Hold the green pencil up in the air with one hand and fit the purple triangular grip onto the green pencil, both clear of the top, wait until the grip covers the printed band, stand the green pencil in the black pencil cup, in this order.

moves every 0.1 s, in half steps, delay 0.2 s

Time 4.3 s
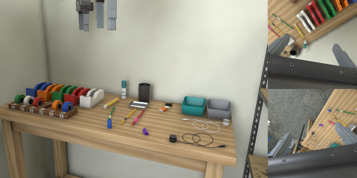C517 R481506419500600500462500592110e444441364 L443513527500600500461500592110e382448509

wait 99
R506516501502490500460 L508516492500514500460
R513534501502478500460 L521536483500532500460e507508504
R523556501503462497460 L534562471500554500460e516516507
R531570501505452497460 L545578463500570500460
R535580502505446497460e556538476 L550588457500578500460
R535582502506446499467e557544482 L550588457500580500470
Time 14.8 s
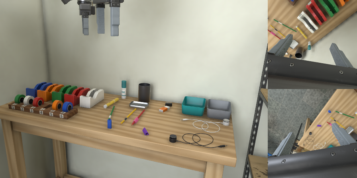C517 R483512419500600501450499587087e448443362 L446519524500600500479500598089e384449510

R534582504505446497500 L550588459500580498500e550550513
R531582503505446497500 L548588458500578498500e553560516
R531580503505446497500 L548588460500578498500e556564511
R531580503505446497500 L548588460500578500500e558562503
R533582502505444497500e546550493 L550588457500580500500e561568496
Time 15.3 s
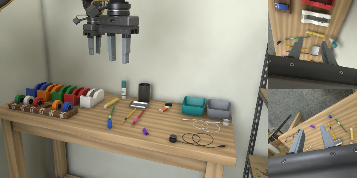C517 R492531420501600506417498555040e460452358 L458540514500600500544500590044e395460512

R533582500507446496500e548558493 L550588457500578500500e559564490
R531582501505446497500e546564493 L550588457500578498500e557564482
R531578501505446497500e539560499 L548586458500578498500e555564479
R527570502505452497500e533558502 L541578464500570498500e551562480
R523560503505458497500e529552499 L536568469500560500500e544554477
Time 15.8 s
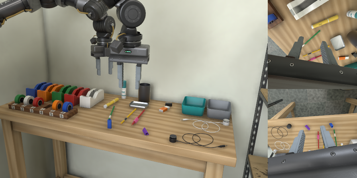C517 R499552421499599511401498512040e471465357 L470562504500600500590500543044e410475510

R517548502503468497500 L527552477500546500500e530540480
R513534501502478500500 L521536483500534500500e523532484
R506518501502488500500 L510518489500520498500
hold
L500500500
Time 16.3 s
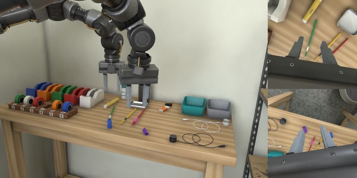C517 R505565421497599513402500480040e477476358 L478577497499600500600501498044e420487505

hold
L500500500
L500510498500498500486
L499526494
L498548490
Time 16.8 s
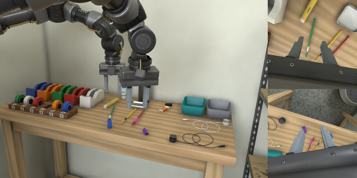C517 R505566421497599514403500478040e477476358 L479578497500600500600500494044e420488505

L499566488
L499574488
L498570492
L499556496
L498540499
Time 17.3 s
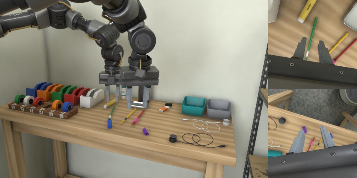C517 R505566421497599514403500478040e477476358 L479590495500600500600500495030e422496506

L500528498
L500518500
L500510500
hold
hold
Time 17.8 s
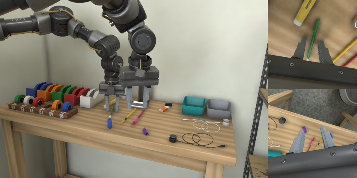C517 R505566421497599514403500478040e477476358 L479600494500600500600500495030e424503506

hold
L500500500500500500470
hold
hold
hold
hold
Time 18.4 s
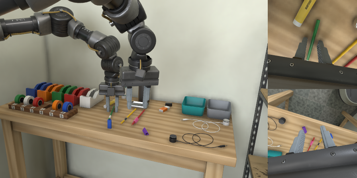C517 R505566421497599514403500478040e477476358 L479600494500600500600500495019e424503506

hold
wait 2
R500500500500500500496 L500478500
L500456500
L506424499501504496500e487440499
L512410497504510489500e482432502
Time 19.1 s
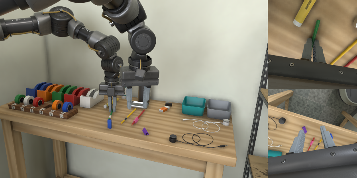C517 R505566421497599514403500478040e477476358 L479599494500600500600500495006e423502506

R501504504 L522414497506518480500
R505510511 L532436497506522472500
R511520522 L538452497507526468500
R515526529 L541458499506528466500
R516528533e506540534 L540458497506528466500
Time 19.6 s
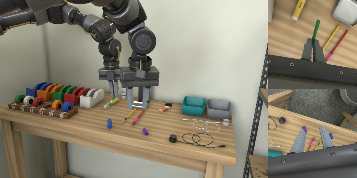C517 R505567422497599514403500478036e477477359 L483581494512599502598488484006e419489508

R516526531 L540456497508528465500
R514528532 L539456493508528465500
R516528531 L539456493508528465500
R516528531 L540454495506526466500
R516528531 L540454495506528466500
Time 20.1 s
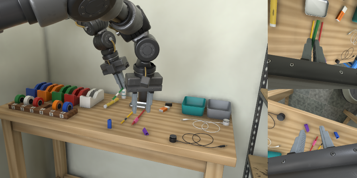C517 R509573429497599514403500478036e478485368 L492571493540592503585464461006e412484514

R516528531 L537454493506528466500
R516526531e490544545 L535456492506528466500e473502527
R515524527 L531460493505524468500
R512522524 L528466496506520472500
R508516519 L523472494503516479500
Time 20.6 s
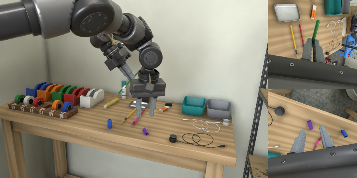C517 R513580437496599514403500478036e476494379 L502560491564577496560446441006e405484521

R505512513 L516480496503512485500
L507488496
R502502501
hold
hold
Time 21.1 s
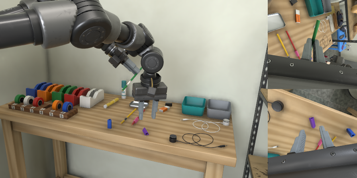C517 R515584441497599514403500478036e473500385 L507554491575566490543440433006e402486524

hold
R497520507500500500496
R496540511 L500500500
R495560514
R498560511
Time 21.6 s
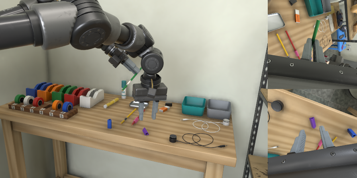C517 R515586442497599514403500478036e473501385 L507554490575566490543440433006e402486524

R499554506
R500540502e498538511
R502524500e495526505
R498516499e500516502
hold
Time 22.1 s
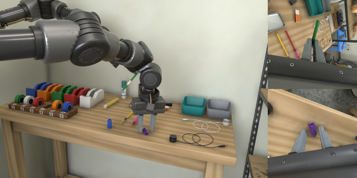C517 R514599444497599514403500478032e472511389 L507554490575566490543440433006e402486524

hold
hold
R502500500500502500468
hold
hold
hold
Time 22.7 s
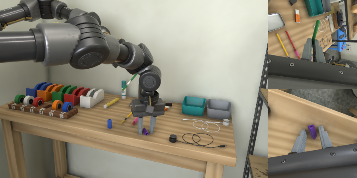C517 R514600444497599514402500478027e472513389 L507554490575566490543440433006e403485524

hold
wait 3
R500478500
R500454500500498500500
R498420500500496498500
R494404501501492498500
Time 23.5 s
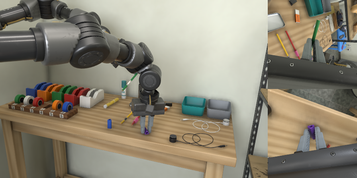C517 R514598444497599514402500478015e472513389 L507554491575566490543440433006e402485524

R489414505506474492500
R480442509513454487500 L498500499
R474472512516440482500
R473486515520436479500
R471494515520436481500e518474446 L500500498
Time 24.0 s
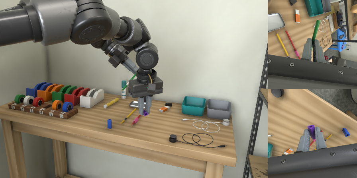C517 R512580445500598519409508459015e474498383 L507554490575566489543440433006e402485524

R471494515520436481500
R471496515518436479500 L498498499
R471494515520436479500
R471494515518436479500
R470494513518436481500
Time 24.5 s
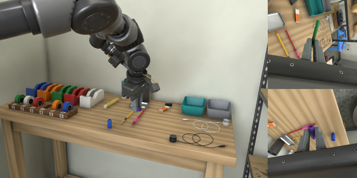C517 R505578449502594535447531421015e479491370 L506554490575566489543440433006e402486524

R468496514518436481500 L498500499
R468496514520436481500
R466494514520436479500
R468494514520436479500
R466494512518436479500
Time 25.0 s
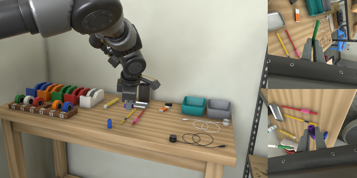C517 R497577452494587549500549413015e481490363 L506554490575566489543440433006e402485524

R466494512518436479500 L498500500
R466494512518436479500e506516492 L498500499
R465496510520436481500e508522492
R467496510520436481500e504516501
R469494509518438479500
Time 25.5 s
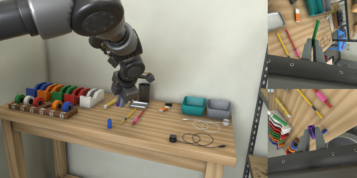C517 R489576455480581555552556436015e482491361 L506554490575566490543440433006e402485524

R475492516516444482500
R485486522513454485500 L498500500
R503482528508472492500
R515480529
R516484525
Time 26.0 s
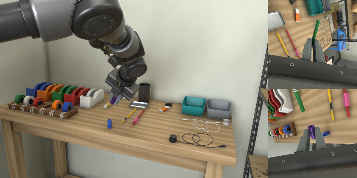C517 R483574459466577554581553475015e481493364 L506554490575566490543440433006e402485524

R512490518
R506494509
hold
hold
hold
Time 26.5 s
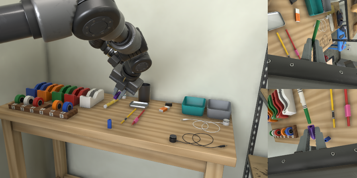C517 R486571464465577554582553477015e480494370 L506554490575566490543440433006e402485524

R500498502
R503498503
R503496505
R503496505
R504494507
R506494507
R506494509
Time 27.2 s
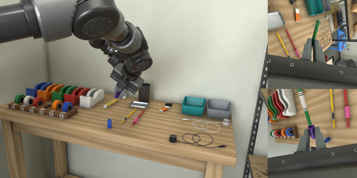C517 R487570464465577554582553477015e479494371 L506554490575566490543440433006e402485524

R506496509
hold
R500498502
hold
hold
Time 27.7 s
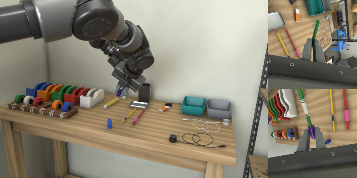C517 R488569466465577554582553477015e479494373 L506554490575566490543440433006e402485524

hold
R505496505
R509492512
R513488520
R516484523
R516484525 L498500499
R518484524
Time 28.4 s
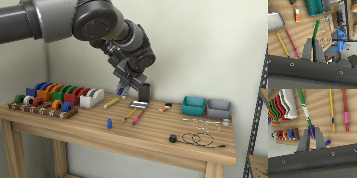C517 R489568468465577553582553477015e478495375 L506554490575566490543440433006e402485524

R519482526 L497502495500502500500
R521482526
R518484524 L497502495
R515486521
R512490516
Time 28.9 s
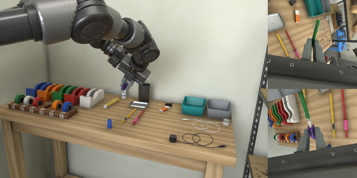C517 R493564474465577553582553477015e475497382 L506553490576565490543440432006e402485524

R509492512
hold
R503496503
R502498501
hold
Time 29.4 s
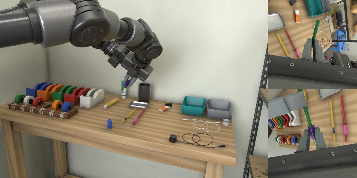C517 R495562477465577553582553477015e472499387 L506553490575565490543440432006e402485524

hold
R502500500500500500525
hold
hold
R500500500
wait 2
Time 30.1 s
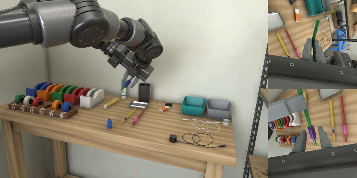C517 R496562477465577553581553477037e472500387 L506554490575565490543440432006e402485524

R504490493
R512470481
R521450466 L502498508506500499500
R528436454 L509494520513502495500
R528434452 L517488539526506490500
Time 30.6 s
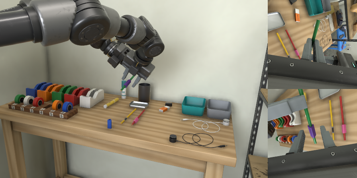C517 R497559475465577553582553477040e473498386 L506554490575565490543440432006e402485524

R527440457 L526484558539508484500e497510507
R521452466 L531482571547508481500
R515464476 L534482574550510478500e495524514
R511476485 L534478576550510478500e495524514
R504488491 L532478575550510478500e493526516
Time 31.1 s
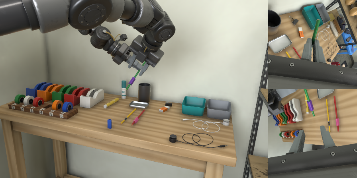C517 R503545466465577554582553477040e475489378 L511551502581558503533458416006e402486525

L533476570550508478500e493530516
L531478571551508480500e496538517
L530480567547508481500e494542518
L527480561543508482500e497534513
L521486546536508485500e498528509
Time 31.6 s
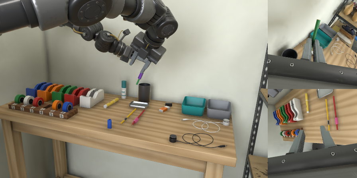C517 R504543464465577553581553477040e475487376 L519545520590540517521493403006e400493528

L514486534526506488500e499520506
L509492520517504492500e497520507
L504494509
R500500500
hold
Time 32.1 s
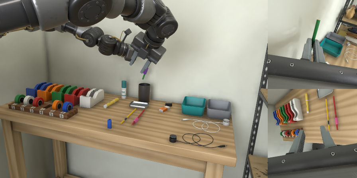C517 R504543464465577553582553477040e475487376 L523542529594526520517514402006e400499531

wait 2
L500500500
L500508500
L500522500
L500542500
L500560500e507546503
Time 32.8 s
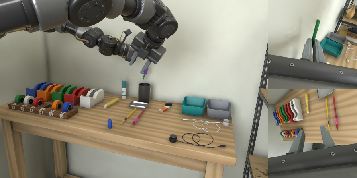C517 R504543464465577553582553477040e475487376 L523543529594526520517514402006e400500531

L500574500e507558503
L500576500e508560500
L500572500
L498564499
L498550499
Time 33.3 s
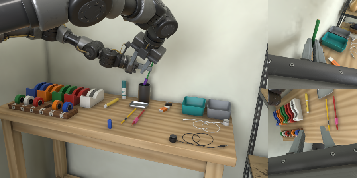C517 R504543464465577553582553477040e475487376 L523557529594526520517514402006e401511531

L498538499
L500526500
L500518500
hold
L500504498
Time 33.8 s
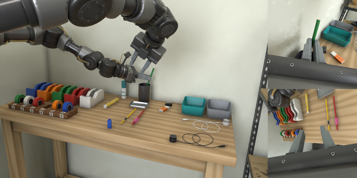C517 R504543464465577553582553477040e475487376 L523569529595526520517514402006e403519530

hold
hold
L500500500500500500539
hold
hold
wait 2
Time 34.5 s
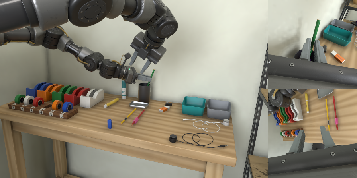C517 R504543464465577553582553477040e475487376 L523570529594526520517514402017e403520530

hold
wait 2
L487496497
L468490493
L444474491
L425450487
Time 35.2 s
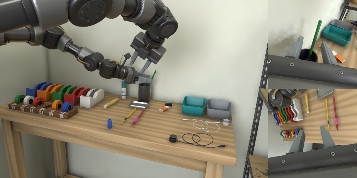C517 R504543464465577553581553477040e475487376 L523570529594526520517514402045e403519530

L423432485e437444539
L433428487
L450436489
L465452492
L478468495
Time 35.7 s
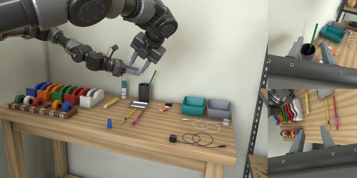C517 R504543464465577553582553477040e475487376 L507558526595526520517514402045e390510539

hold
hold
hold
hold
hold
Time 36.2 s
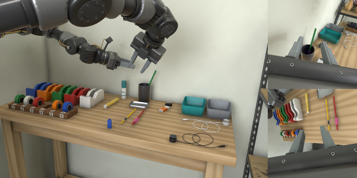C517 R504543464465577553582553477040e475487376 L502552525594526520517514402045e384505541

hold
hold
hold
hold
hold
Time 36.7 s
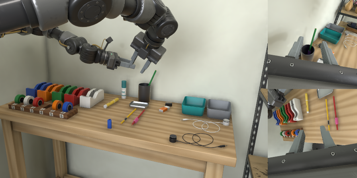C517 R504543464465577553582553477040e475487376 L502552525594526520517514402045e384505541

hold
hold
hold
hold
hold
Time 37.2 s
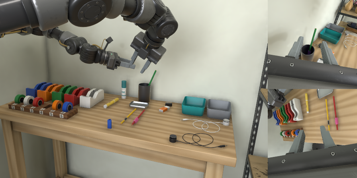C517 R504543464465577553582553477040e475487376 L502552525594526520517514402045e384505541

hold
hold
hold
hold
hold
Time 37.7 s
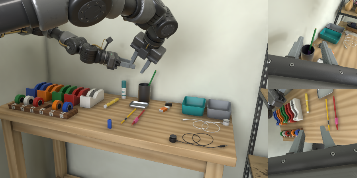C517 R504543464465577553582553477040e475487376 L502552525594526520517514402045e384505541

done
